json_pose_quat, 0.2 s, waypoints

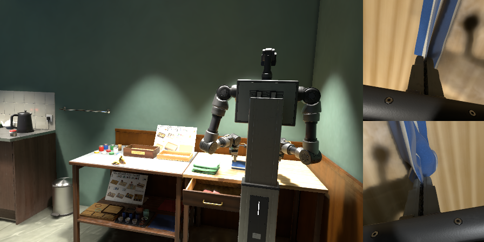R 425 -122 881, 40 8 -92, 92 3 40, 3. L 417 188 882, 40 -3 -91, -91 -3 -40, 2. Base. Camera -1644 58 1423, 95 28 -12, 28 -96 3
{"right": {"position": [0.425, -0.122, 0.881], "rotation": [0.118, 0.676, 0.708, 0.169], "gripper": 0.003}, "left": {"position": [0.417, 0.188, 0.882], "rotation": [0.133, -0.700, 0.684, -0.159], "gripper": 0.002}, "base": [0.000, 0.000, 0.000]}

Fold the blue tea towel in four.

{"right": {"position": [0.393, -0.121, 0.851], "rotation": [0.115, 0.676, 0.709, 0.164], "gripper": 0.004}, "left": {"position": [0.385, 0.189, 0.852], "rotation": [0.128, -0.700, 0.685, -0.154], "gripper": 0.003}, "base": [0.000, 0.000, -0.001]}
